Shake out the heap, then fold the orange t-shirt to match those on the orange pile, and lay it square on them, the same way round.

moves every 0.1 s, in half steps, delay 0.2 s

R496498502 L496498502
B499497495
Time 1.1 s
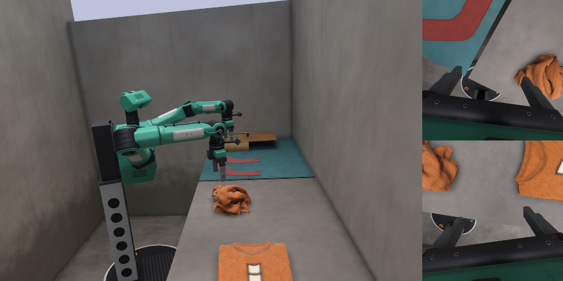C516 R502631570499600500526500403110e415572538 L522634716499600500526500403110e460590785

B498490483
R497498497 L497498497 B496482466
B494474452
B492468441
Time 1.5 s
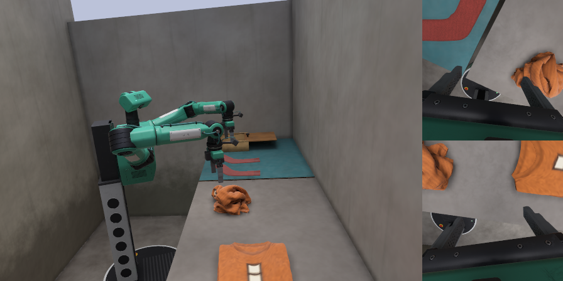C516 R499631566499600500524500403110e411572535 L523634712499600499523499403110e462590781

B491464435
B491464434
B492467439
B493471447
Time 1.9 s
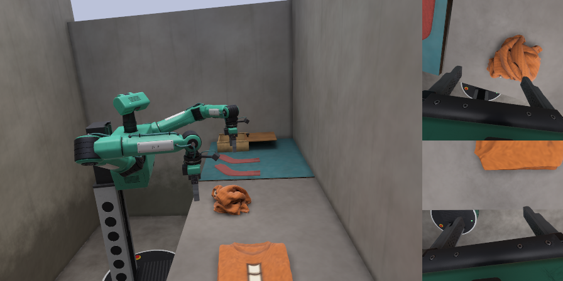C516 R474631526499600500505500400110e386572516 L525634664499600500504500400110e477590751

B495478460
B497487475
hold
hold
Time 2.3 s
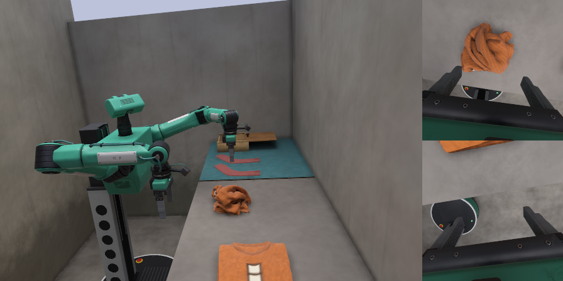C516 R452631503499600501491501400110e359572503 L521634633499600500491500400110e487590720

hold
hold
hold
hold
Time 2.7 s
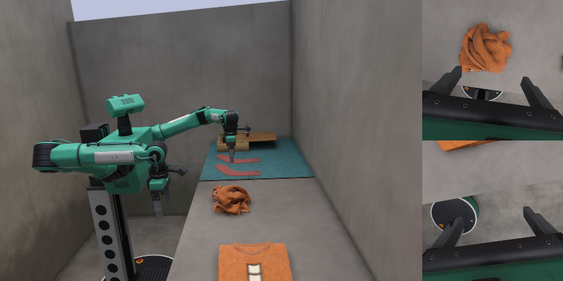C516 R450631502499600500490500401110e357572502 L521634631499600500489500401110e488591717

hold
hold
hold
hold
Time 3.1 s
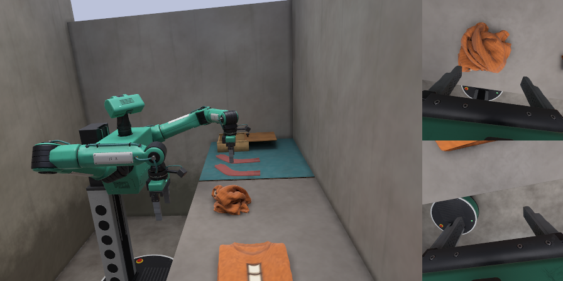C516 R449631500499600500490500401110e357572502 L521634630499600500489500401110e488590717

L487520531500500500497
L477540564500500500493
L474550580
L474548577498500499497
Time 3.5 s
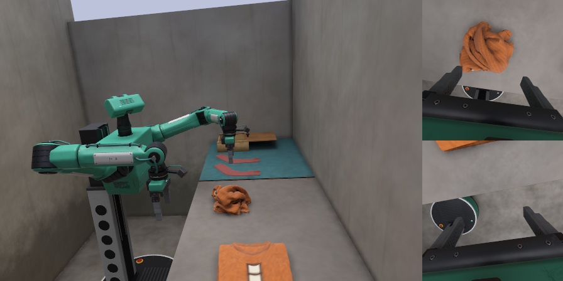C516 R450631500499600501490500401110e357572502 L519637634499600501489500401103e488591720

L475548573
L473548572500500500497
L473548572
L473550575500498500496e479522568
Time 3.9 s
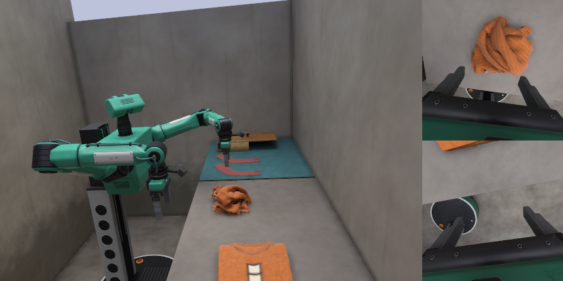C516 R450631501499600500490500401110e357572502 L514648651500600500489500401097e486597738

L475548576
L473548575500500500497
L473550575
L476544569
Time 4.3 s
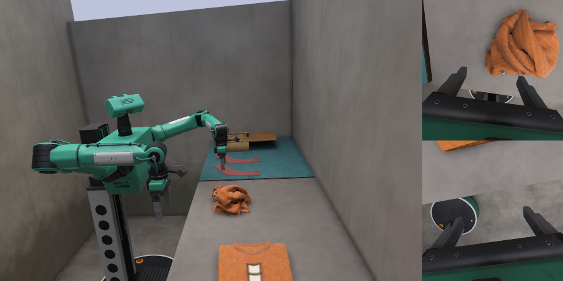C516 R450631501499600500490500401110e357572502 L509659666500600500490500401090e481603754

L484526544
L493508515
hold
hold
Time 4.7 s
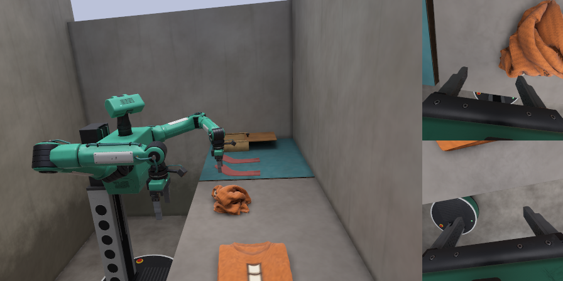C516 R450631501499600500490500401110e357573502 L505667678500600499490499401090e475608767

hold
hold
L499498504
L496496505
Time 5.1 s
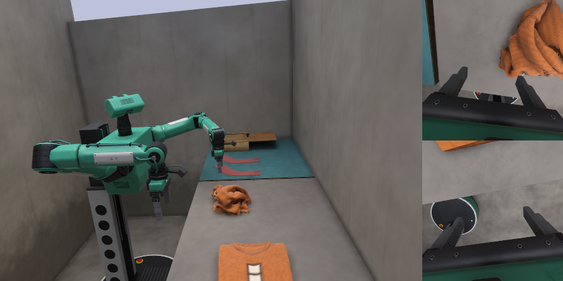C516 R450631501499600500490500401110e357573502 L505667678500600500490500401090e475608767

hold
L497498503
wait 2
L501528496492500501485
L502558488486500501469
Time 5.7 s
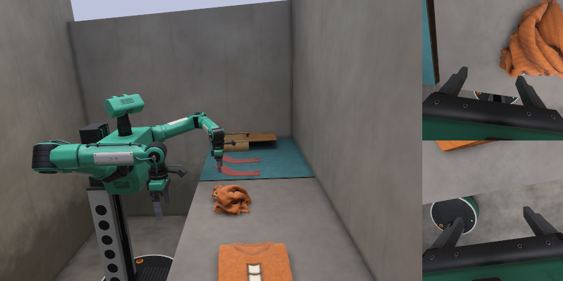C516 R450631501499600500490500401110e357573502 L505667678500600500490500401090e475608767

L503570487483500501500e498542509
L504568485480500502460e496540507
L503566484480500502460
L502564486483500501473
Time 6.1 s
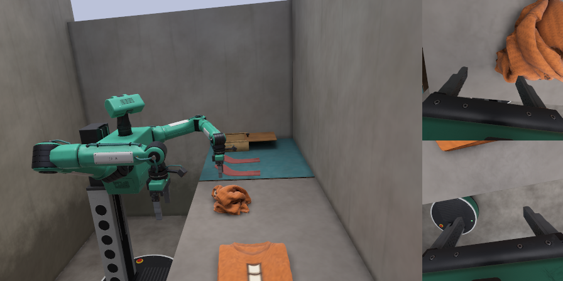C516 R450631501499600500490500401110e357572502 L505677676499600491490491401090e475614768

L499556489490500499500
L498546493496500499500
L498542493
L496544492
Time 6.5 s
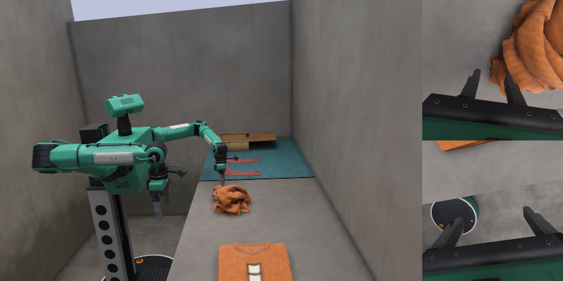C516 R450631501499600500490500401110e357572502 L506691672498598480490480403045e474623770

L496542492
L498540493
L500524497
hold
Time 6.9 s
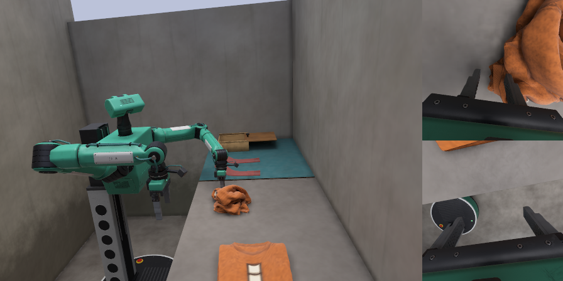C516 R450631501499600500490500401110e357572502 L506701670498598480490479403045e475628768

hold
hold
hold
L499500502
L499500502500500500460
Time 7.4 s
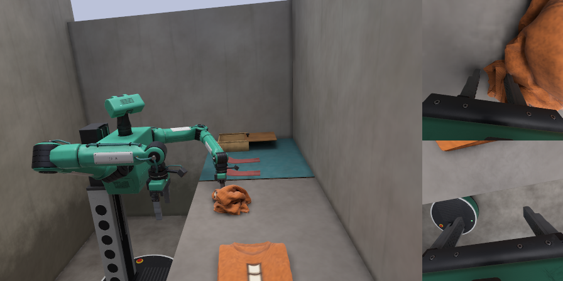C516 R450631501499600500490500401110e357572502 L506704670498598479490479403045e475630767

L499500502500500500460
L499498502500500500460
L499498502500500500478
hold
hold
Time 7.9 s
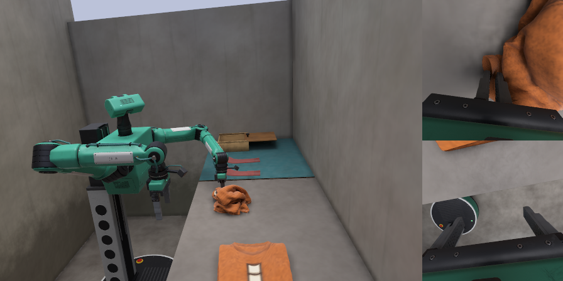C516 R450631501499600500490500401110e357572502 L506704670498598480490479403003e475630767

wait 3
L501460498506500500500
L505420497511500499500e517452480
L508404496514500499500e518438479
L508406496514500499500
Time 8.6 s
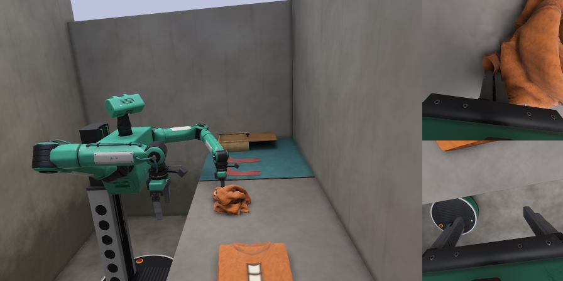C516 R450631501499600500490500401110e357573502 L506698669498598482490482402003e476628766

L508406496514500499500
L508406496513500498500
L505408497514500499500
L507406495513500498500
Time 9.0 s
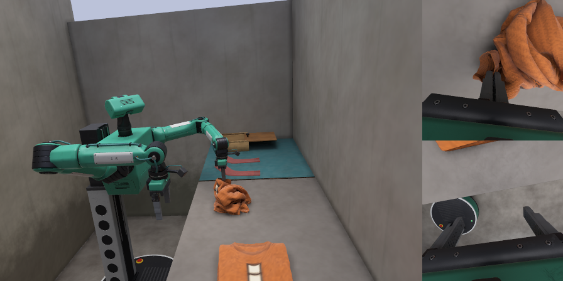C516 R450631501499600500490500401110e357573502 L509678668499600492490492401003e479616761

L509406492508500494500
L510410488502500488500e501448480
L512410486500500487500e499448483
L513410485498500487500e499454483
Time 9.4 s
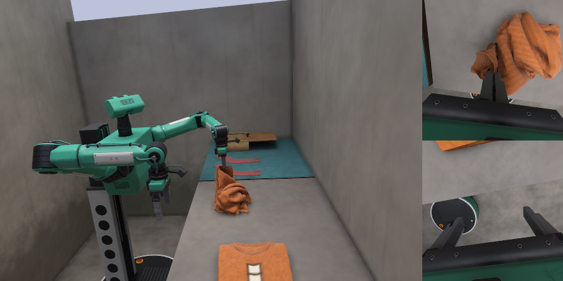C516 R450631501499600500490500401110e357573502 L511658666503600500489500401003e481605756

L513410485498500487500e498458480
L513412485499500486500e497456479
L511410483499500486500
L511408483498500487500
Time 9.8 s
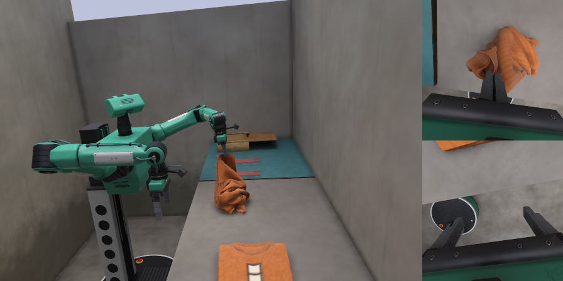C516 R450631501499600500490500401110e357572502 L514639662513599499489500401003e480594753

L512410486498500487500
L510410485499500486500
L512410486499500486500
L511408483499500486500
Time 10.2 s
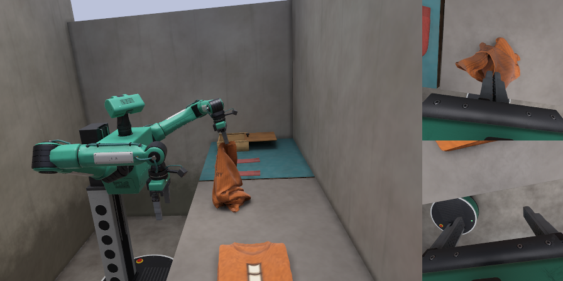C516 R450631501499600500490500401110e357572502 L517619658523597497489500401003e479585749

L512410486500500487500e488452471
L510416485499500489500
L505446494499500492500
L500480500
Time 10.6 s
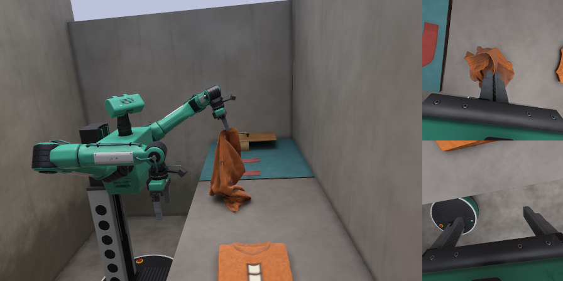C516 R450631501499600500490500401110e357572502 L520600654532595497489500401003e476575743

hold
hold
hold
hold
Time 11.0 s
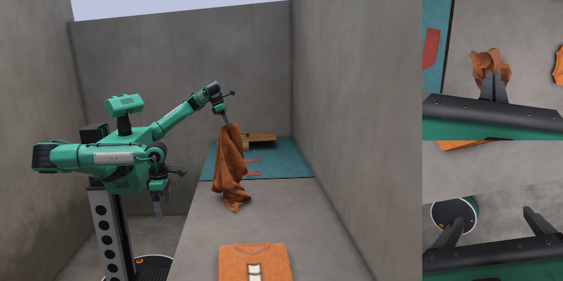C516 R450631501499600500490500401110e357572502 L521595653534594497489500401003e475572741

hold
hold
hold
hold
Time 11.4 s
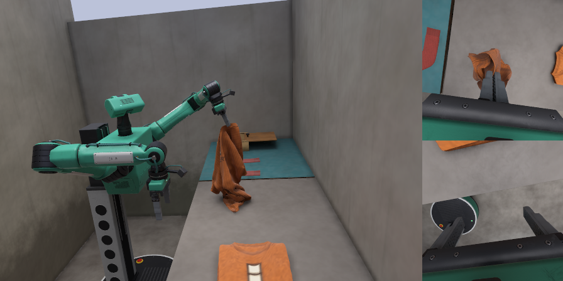C516 R450631501499600500490500401110e357572502 L521595653534594497489500401003e475572741

R497496503 L496496502
R497490503e504494498 L496490502e501494498
R497482503e504486498 L497482503e501484498
R497474503e504478498 L497476503e501478498
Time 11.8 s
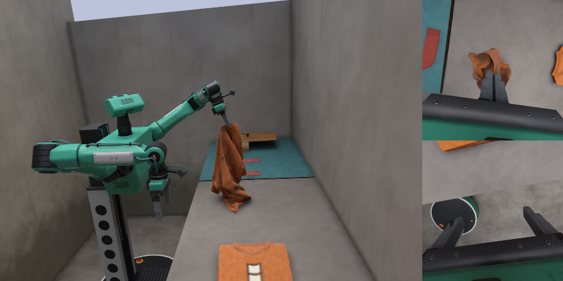C516 R450631501499600500490500401110e357572502 L521595653534594497489500401003e475571741

R497468503e504470498 L497470503e501472498
R499460502e504464498 L497462503e501464498
R497456500e504460498 L497454503e501460498
R496450502e506456500 L497450503e501458496
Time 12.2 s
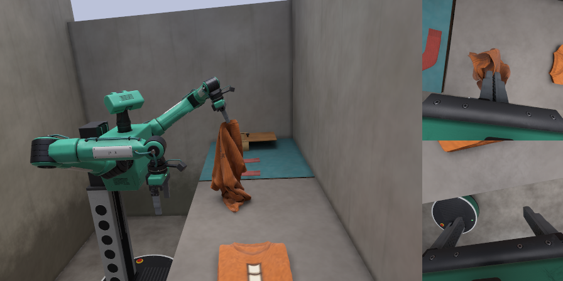C516 R450626501499600500490500401110e357568502 L521591653534594497489500401003e475567741

R497444503e504454501 L497444503e500454494
R497450503e506458500 L497450503e501456496
R497456503e504460498 L496456502e501460498
R497456503e504460498 L497458503e501460498
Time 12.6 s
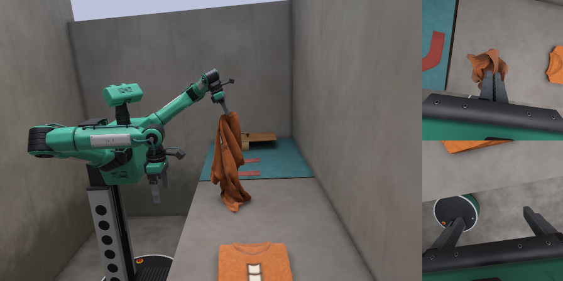C516 R450614501499600500490500401110e357558502 L521578653534594497489500401003e475557740

R499456502e504458498 L497456503e501460498
R497456503e504458498 L497456503e501460498
R497454503e504458498 L497454503e503458497
R496454502e504458498 L497454503e501458496
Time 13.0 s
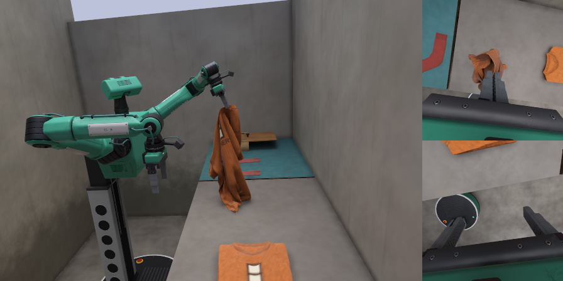C516 R450605501499600500490500401110e357549502 L521570653534594497489500401003e475548740

R496456502e504460498 L497456503e501460498
R497458503e504460498 L497460503e501460498
R497456503e506458500 L497456503e501460498
R497456503e506458500 L497456503e503460497
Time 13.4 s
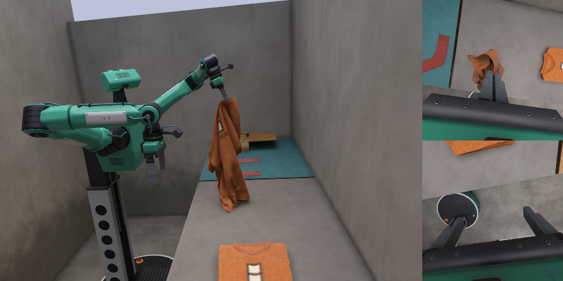C516 R450596501499600500490500401110e357540502 L521560653534594497489500401003e475538740

R497458503e505460497 L496458502e503460497
R497458503e505460497 L496456502e501458498
R497454503e506458500 L497452503e500458497
R497454503e506460500 L497454503e500460497
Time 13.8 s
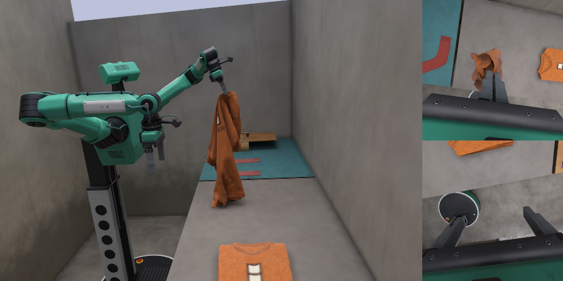C516 R450587501499600500490500401110e357530502 L521551653534594497489500401003e475529740

R497458503e506462500 L496460505e501464498
R497462503e505464497 L497464503e503466500
R497460503e505462497 L497460503e503462497
R497456503e504458498 L497454503e503458497
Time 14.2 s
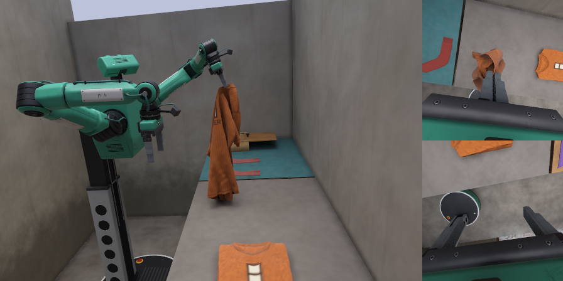C516 R450578501499600500490500401110e357521503 L521542653534594497489500401003e475520740

R496454502e506456500 L496454505e501458498
R496454502e506458500 L496456505e501458498
R497456503e506460500 L497456503e503460497
R497458503e507460498 L497458503e503462497
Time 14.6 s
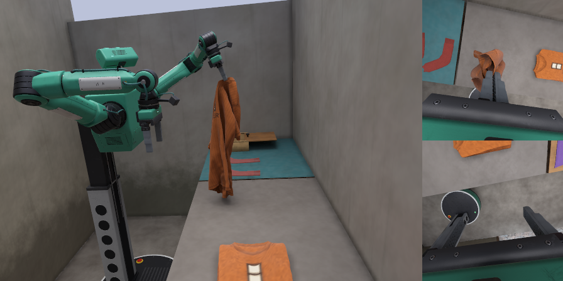C516 R450569501499600500490500401110e357512502 L521533653534594497489500401003e475511741

R497456503e505460497 L497456503e503460497
R497454503e504458498 L497454503e501458496
R497454503e506458500 L496454502e501458496
R497456503e506460500 L495456503e501460498
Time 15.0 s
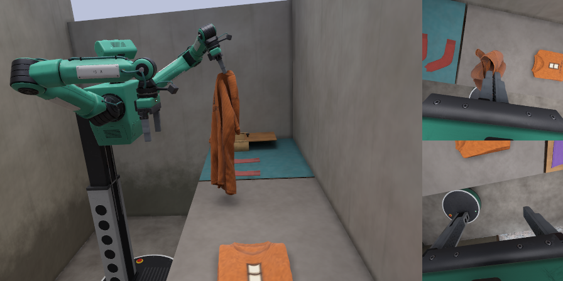C516 R450561501499600500490500401110e357503502 L521525653534594497489500401003e475502741

R496458505e505462497 L496458505e501462498
R497460503e505460497 L497458503e501462498
R497462503e505460497 L497462503e503462497
R496466502e505462497 L497466503e503464500
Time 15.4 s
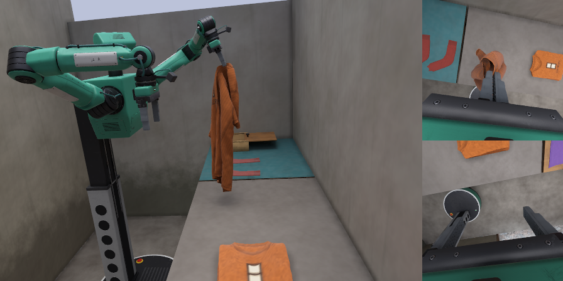C516 R450550501499600500490500401110e357494502 L521515653534594497489500401003e475493741

R496474502e505470497 L496474505e503472500
R497480503e505480497 L496480505e501482498
R496488505e506492500 L497488503e503492497
hold
